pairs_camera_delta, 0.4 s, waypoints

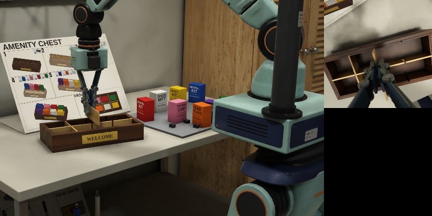R -218 -2 1626, -3 96 28, 88 -11 46, 3. Base. Camera 1389, 2 -96 -26

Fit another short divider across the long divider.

position x=+0 y=+6 z=+2 rotation rx=-0.5 ry=+0.1 rz=-0.2 grip=-3
